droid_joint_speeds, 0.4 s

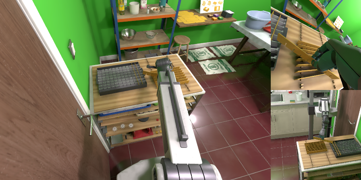R joints 10 90 62 -16 -52 23, 697 -146 1002, 4 -6 -100, 88 -46 7, 0, tips 15 42 122, 24 54 121, 7 54 123, -8 29 65, -17 31 57. Torso joints 698. Base. Head -10 50. Camera 30 158 1673, 63 -11 -77, -17 -99 0

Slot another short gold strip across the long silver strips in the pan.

[-0.39, 0.01, 0.114, -0.61, -0.49, 1.13, 1.00, 0.002, -0.002, 0.000, 0.000, 0.000, 0.000, -0.001, -0.004, -0.002, 0.000, 0.000, 0.000, 0.000, 0.000, 0.000, 0.000, 0.000, 0.000, 0.000, 0.00, 0.00]
